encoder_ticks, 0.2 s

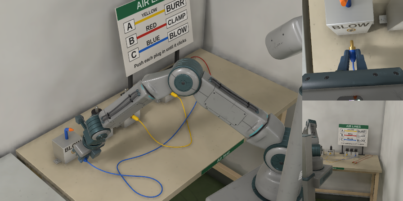R joints -32 53 14 82 -51 32 71, 616 407 898, 45 7 -89, 14 -99 -1, 15. Torso joints 558. Base. Camera -625 1025 2147, 65 -48 -59, -60 -80 0
1687,2649,2209,2980,1468,2408,2857,15,558,0,0,2048

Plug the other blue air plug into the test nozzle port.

1700,2664,2226,2949,1483,2433,2823,0,558,0,0,2048
